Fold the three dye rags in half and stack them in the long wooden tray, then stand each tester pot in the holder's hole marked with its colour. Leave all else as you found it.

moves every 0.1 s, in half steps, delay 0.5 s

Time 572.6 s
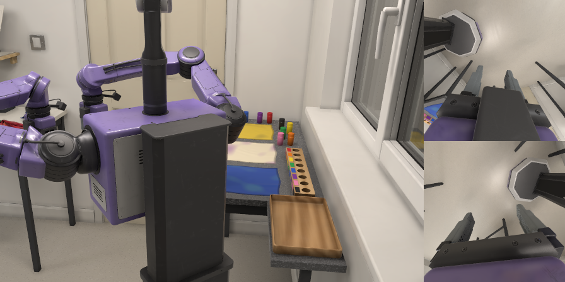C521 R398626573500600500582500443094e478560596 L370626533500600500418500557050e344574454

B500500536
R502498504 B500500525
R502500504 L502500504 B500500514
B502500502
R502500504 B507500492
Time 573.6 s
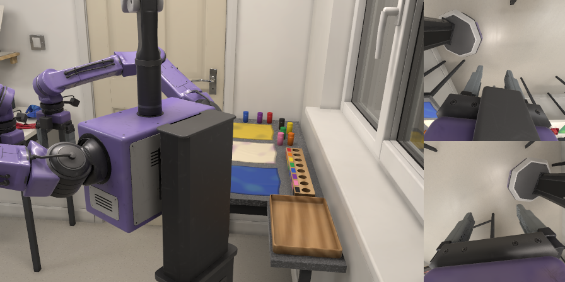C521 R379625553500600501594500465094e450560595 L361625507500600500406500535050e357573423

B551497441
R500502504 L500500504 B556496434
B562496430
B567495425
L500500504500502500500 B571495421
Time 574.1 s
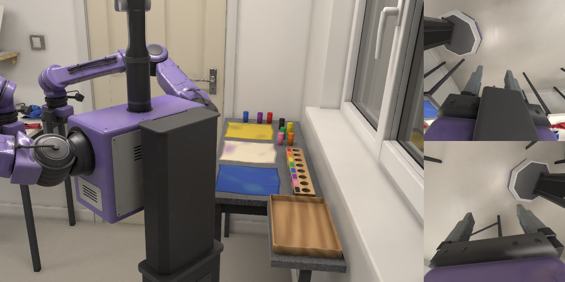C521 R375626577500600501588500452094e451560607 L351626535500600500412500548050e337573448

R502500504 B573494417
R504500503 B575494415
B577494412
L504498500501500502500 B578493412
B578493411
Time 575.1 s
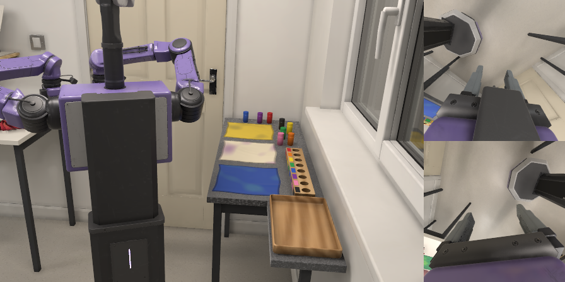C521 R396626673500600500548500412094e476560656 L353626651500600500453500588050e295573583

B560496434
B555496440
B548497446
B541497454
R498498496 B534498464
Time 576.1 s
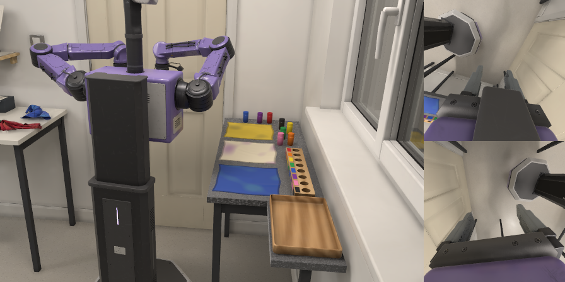C521 R447626730500600500505500400094e514560681 L399626728500600500495500600050e320573700

B499499487
B500499478
B500499472
B500499467
B500499461
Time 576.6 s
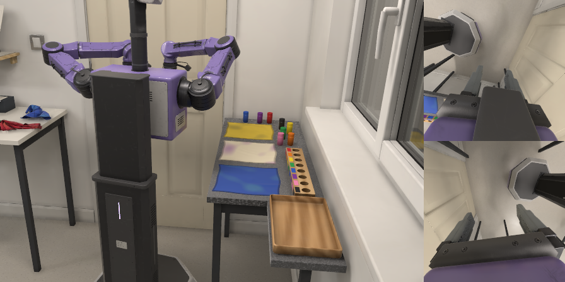C521 R452626735500600500502500400094e518560684 L403626734500600500498500600050e324573708

R501498497 B500499454
L502500499 B500499449
B499499444
B499499439
B499499434
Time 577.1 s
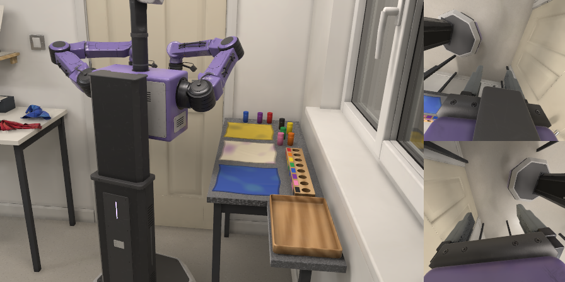C521 R462626732500600500492500400094e523560675 L414626736500600500508500600050e332573718

B500499428
L502500499 B500499424
R502500499 B499499421
B499499419
B499499415
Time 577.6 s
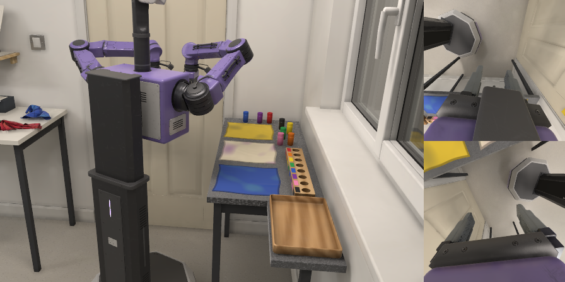C521 R483626723500600500473500404094e530560655 L436626737500600500528500596050e352573735

B499499411
R502500499 B499499410
B499499408
B499498408
B499498408
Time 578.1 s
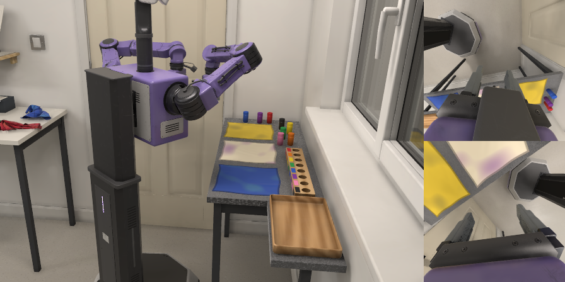C521 R510626702500600500445500417094e535560626 L470626729500600500556500583050e386573752

L499498498 B499498408
B498498408
B498498409
B498498411
B498498413
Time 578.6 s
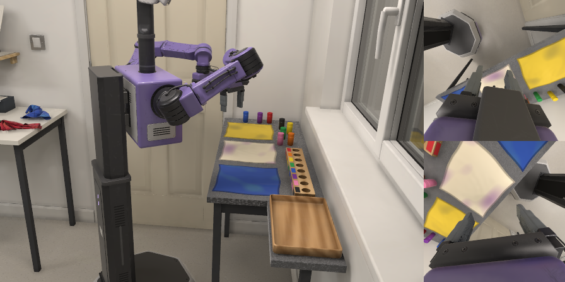C521 R530626672500600500421500438094e529560592 L501626711500600500579500561050e427573759

B498498417
B498498419
B498498423
B498497427
B499497431
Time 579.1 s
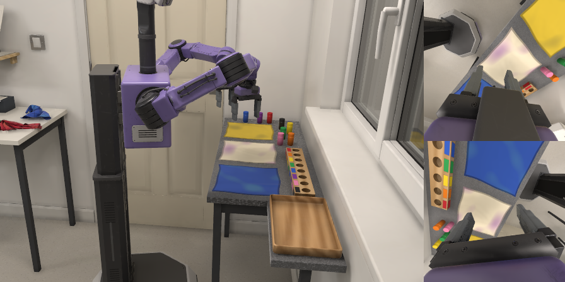C521 R539626642500600500407500463094e514560563 L521626688500600500593500537050e469573753

B499497436
B499497442
L499500503 B499497448
B499497453
R499500503 B499497460
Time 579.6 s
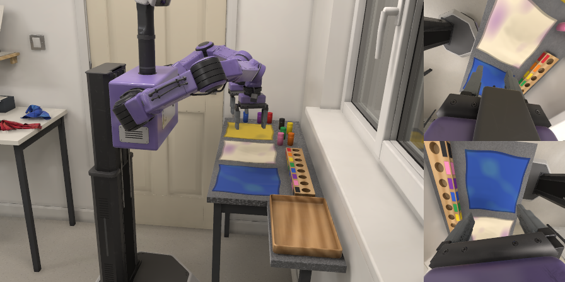C521 R539626610500600500400500491094e494560543 L535626659500600500600500509050e501573738

B499497466
B500497472
B500497479
B500497486
R501500502 L499500503 B500497494
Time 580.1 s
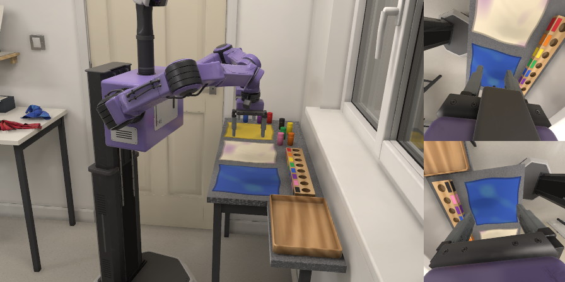C521 R534626592500600500400500507094e478560533 L539626641500600500600500492050e519573724

hold
L499500503
hold
hold
R500508500500500500460 L500508500 B500500500
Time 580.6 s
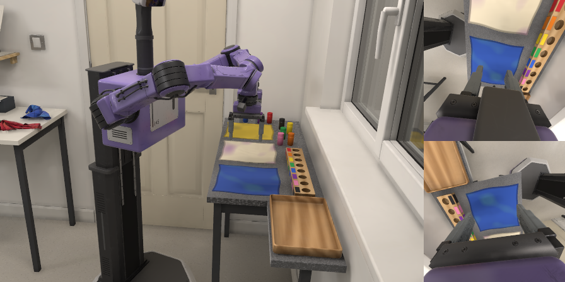C521 R532626587500600500401500513094e472560530 L539626635500600500599500486050e525573718

R503518501500500500460 L503518501
R505538502500498500460 L505540502500498500500
R509560504500498500489 L508560502
R513582502 L511582503500496500500
R514596504500498500500e528550501 L511596503
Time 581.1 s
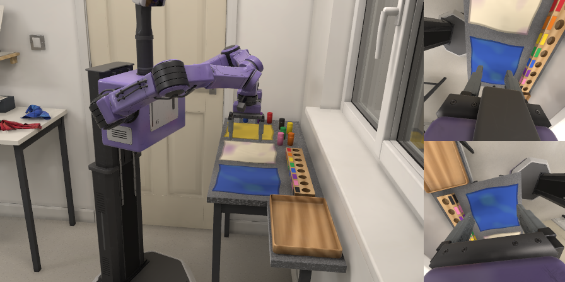C521 R532626587500600500401500513076e472560530 L539626635500600500599500487050e525573718

R511606503 L512604505500496500500
R509608504502496499500 L509610504
R508612502 L508612502
R506612503e525562504 L505612502500498500500
R505612502e523562505 L503612501
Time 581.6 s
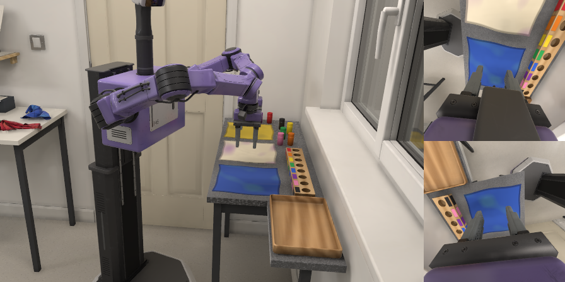C521 R534637588500600500401500512050e475564531 L541637636500600500599500488050e526577718

R503610501500500500500e522562506 L501610502
R500604500e517556507 L501604502
R498594501e515554507 L498594501
R498574501 L498574501
R498552501 L498552501
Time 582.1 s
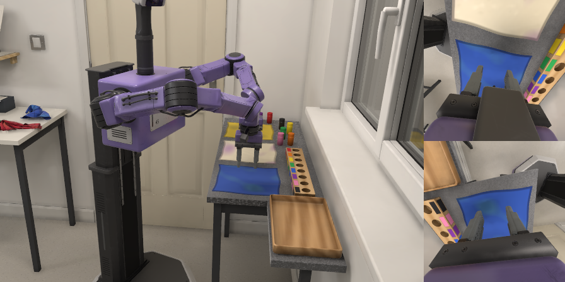C521 R536659588500600500401500510050e480576531 L542659636500600500599500490050e529583716

R498530501 L500530500
hold
hold
hold
hold
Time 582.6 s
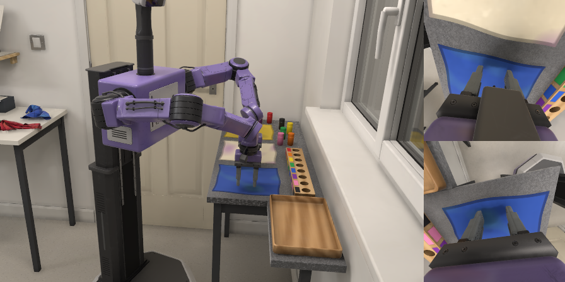C521 R536675588500600500401500510050e483585533 L542675636500600500599500490050e532588713

hold
R500502500 L498502501
R500504500 L498504501
R500506500 L497506499
R500508500 L499506498
R500508500 L499506498
R500508500 L502506499
R499508498 L500508500
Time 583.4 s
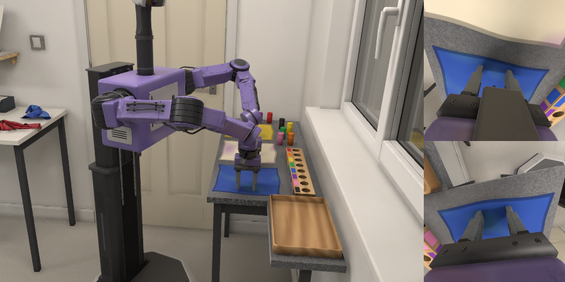C521 R536676588500600500401500510050e483586533 L542676636500600500599500490050e532589713

R499508498 L500508500
R500508500 L500508500
R500508500 L500508500
L500508500
hold
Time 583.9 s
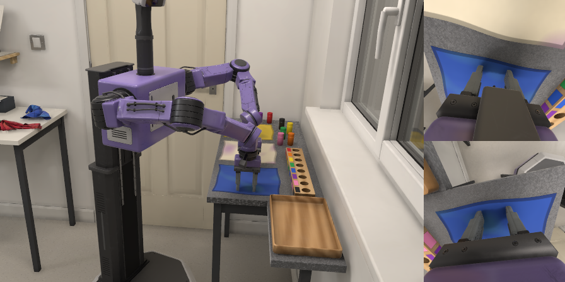C521 R536677588500600500401500510050e484587533 L542677636500600500599500490050e533589713

hold
R500506500 L500506500
hold
hold
hold
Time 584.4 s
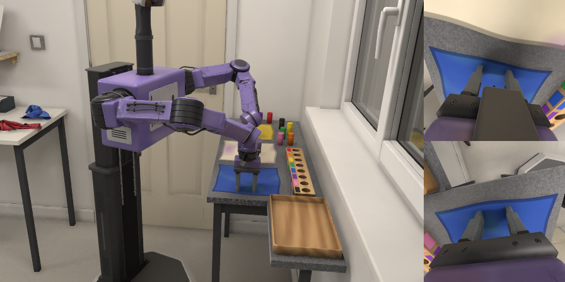C521 R536678588500600500401500510050e484587533 L542678636500600500599500490050e533589712

R500506500500500500492 L500504500498500501492
hold
R500504500500500500492 L500506500
L500506500500500500500
R502506499500500500497
L500506500500500500492
hold
L500504500500500500497
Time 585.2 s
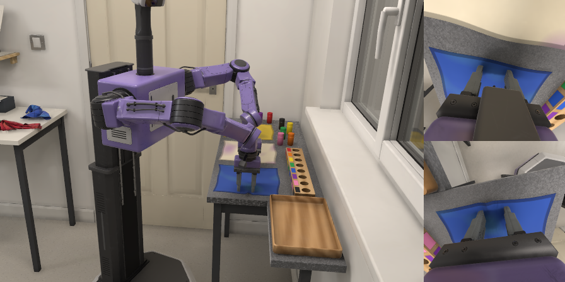C521 R536678588500600500401500510035e484587533 L542678636500600500599500490049e533589713

hold
L500506500
hold
R502504499
hold
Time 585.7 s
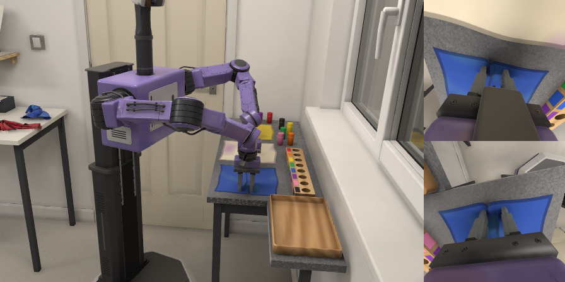C521 R536678588500600500401500510032e484587533 L542678636500600500599499490033e533589713

R502506499
hold
R502506499500500500503
hold
R500506500501500502497
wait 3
R499506498500500500500
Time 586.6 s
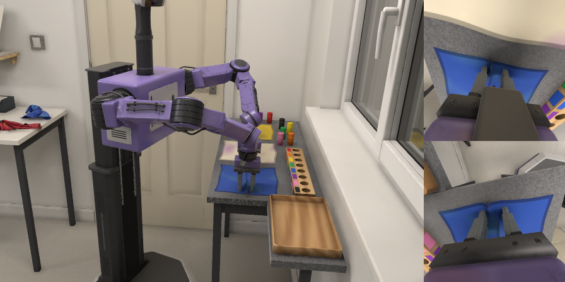C521 R536678588500600500401500510035e484587534 L542678636501600500599499489033e533589712

hold
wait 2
R500506500500500500492 L503506501500500500492
hold
L503506501500500500492
hold
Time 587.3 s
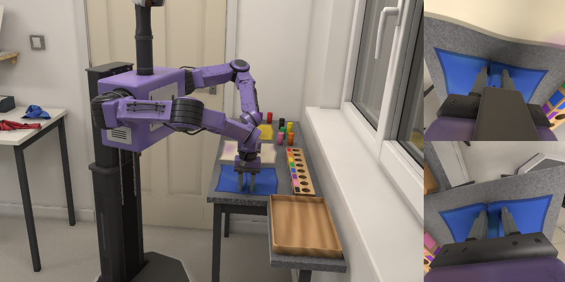C521 R536678588500600500401500510032e484587533 L542678636501600500599499489033e533589712

hold
R502506499500500500492
hold
R502506499
hold
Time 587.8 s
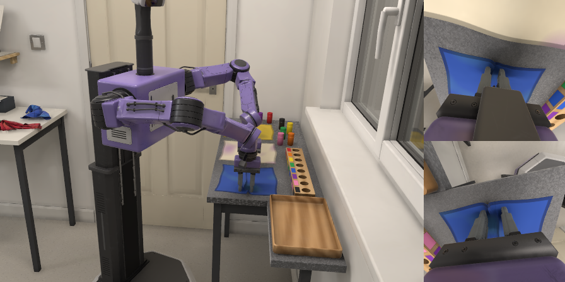C521 R536678588500600500401500510026e484587534 L542678636501600500599499489018e533589712

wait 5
R502506499501500502492 L500506500500500500492
hold
L503506501500500500495
L503506501500500500496
L504506500500500500497
hold
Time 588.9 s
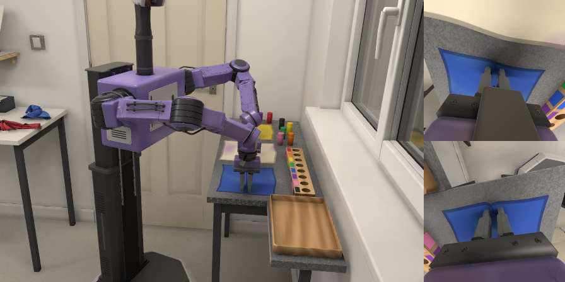C521 R535678588500600500401500510017e484587534 L542678636501600500599499489013e533589712

R501508497500500500496 L504506500500500500497
hold
R501506497500500500497
hold
hold
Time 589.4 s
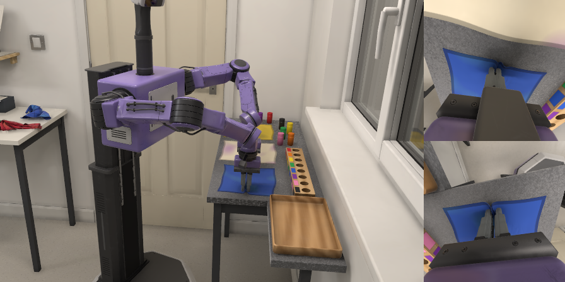C521 R535678589500600500401500510003e484587534 L542678636500600500599500489002e533589712

hold
R501508497
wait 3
R501502497 L503500501
R501494497 L503494501
R503480496 L503480501
R502464499 L503464501
R502446499 L500446500
R498436501 L498436501
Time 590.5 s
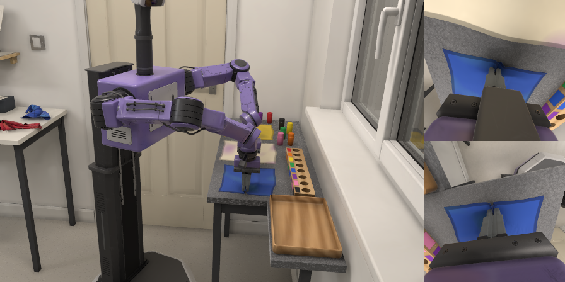C521 R535678589500600500401500510003e484587533 L542678636500600500599500489002e533589712

R500430500e489464492 L498430501501498502500
R500428500e489466492 L500428500
R502426499 L500426500
R499426498 L500426500
R500426500 L500426500
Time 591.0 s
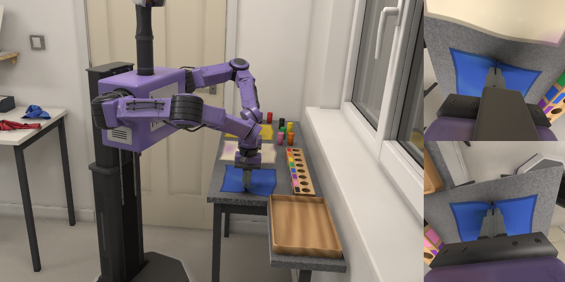C521 R536671588500600500401500510003e483583533 L542671636501600500599499489002e532587714

R498426501 L498426501
R500426500 L501426502
R500428500e486466499 L501428502
R500432500e487472498 L501432502
R502440499 L500438500
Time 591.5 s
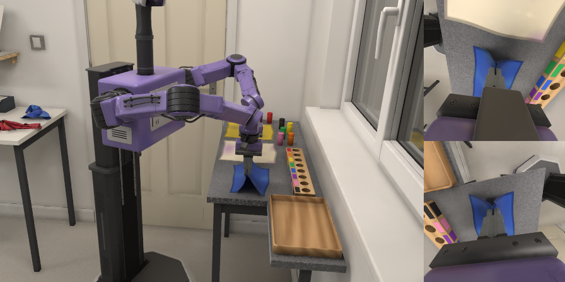C521 R536658588500600500401500510003e480576531 L542658636500600500600500490002e529583717

R501452497 L500452500
R501466497 L500466500
R500480500
L500490500
hold
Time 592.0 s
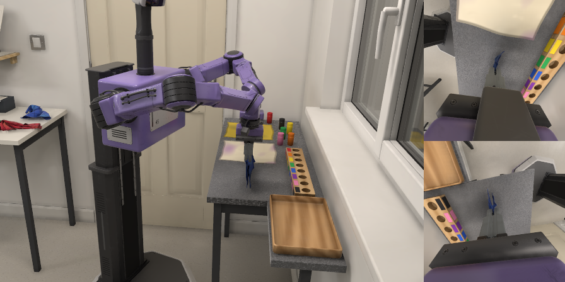C521 R536645588500600500401500510003e478569531 L542645636500600500600500490002e527579718

hold
hold
hold
hold
hold
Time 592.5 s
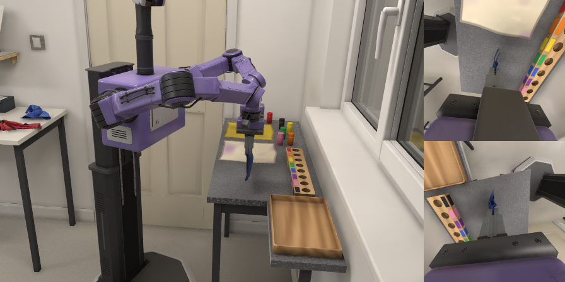C521 R536640588500600500401500510003e477567532 L542640636500600500600500490002e527577718

hold
hold
hold
hold
hold
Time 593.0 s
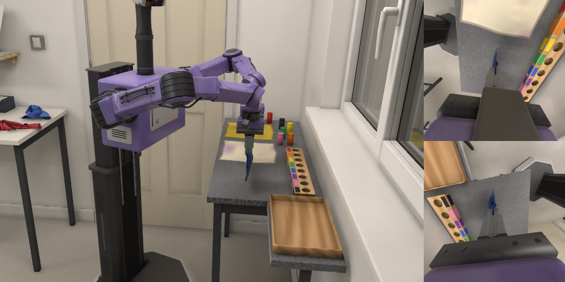C521 R536640588500600500401500510003e477567532 L542640636500600500600500490002e527577718

hold
hold
hold
hold
hold
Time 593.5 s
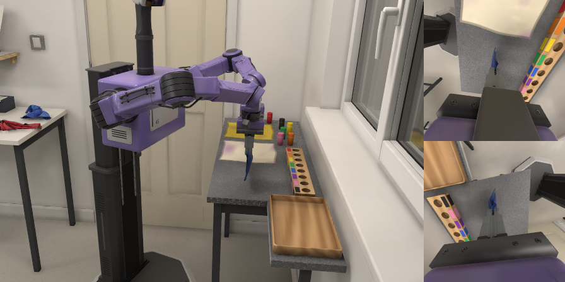C521 R536640588500600500401500510003e477567532 L542640636500600500600500490002e527577718

hold
hold
hold
hold
hold
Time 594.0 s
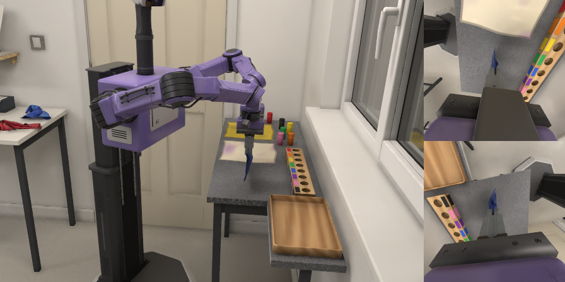C521 R536640588500600500401500510003e477567532 L542640636500600500600500490002e527577718

hold
hold
hold
R500498491499500498500 L501498493
R499496482500500496500 L500498484499500498500
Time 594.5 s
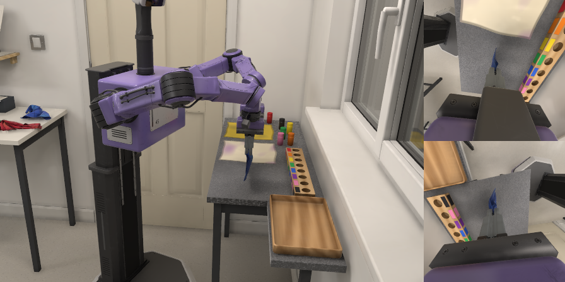C521 R536640588500600500401500510003e477567532 L542640636500600500600500490002e527577718

R503494464498500492500 L501494465499500494500
R504492445498500488500 L503492446499500489500
R510488426498500483500 L506488428499500485500
R512488414498500480500e456500440 L509488416498500480500
R517486406497500479500e454506436 L513488406497502479500
R520488403497502479500 L515488403496502477500
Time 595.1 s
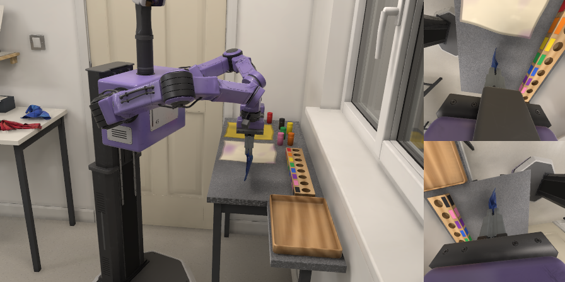C521 R536640587501600500401501510003e476567530 L543640635500600500600500490002e527577717

R523488401496500477500 L521488402496502477500
R526490401496500477500 L524490402496500477500
R529490402496500477500 L527492403496500477500
R531492403496500477500 L529494402497500474500e517488406
R534494404496502475500 L531496403497500474500
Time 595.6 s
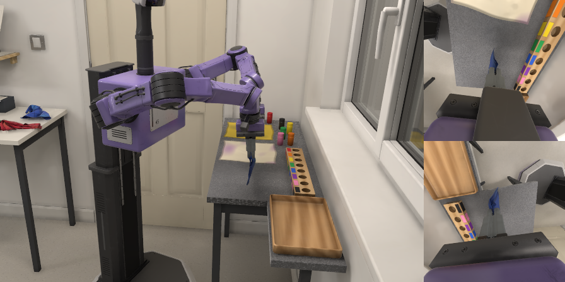C521 R538638574511599499401511510003e468567520 L544638622510599499599490490002e533571703

R537496405496500475500e458528457 L534498404496500472500
R542498406496500472500e462532459 L539498405496500472500
R545500407496500472500e466534464 L543500408496500472500
R550502409496500472500e471534468 L549500410496500472500
R553502409496500472500 L554502411496500472500
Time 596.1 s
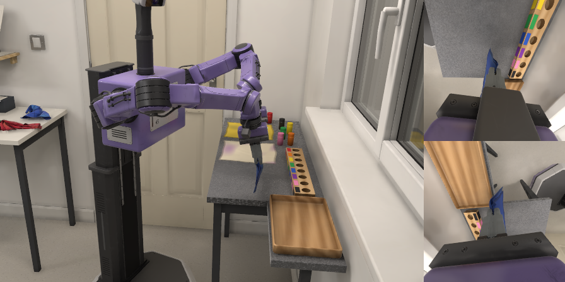C521 R543636556526597498404526510003e460569510 L549637604525597498596475490002e537567686

R556504415496500472500 L558504414496500472500
R559504416496502472500 L561506416496502472500
R561506419496502472500 L565506419496502472500
R563506420496500472500 L566508421496500472500
R567508422497500474500e503536494 L570508423496500472500
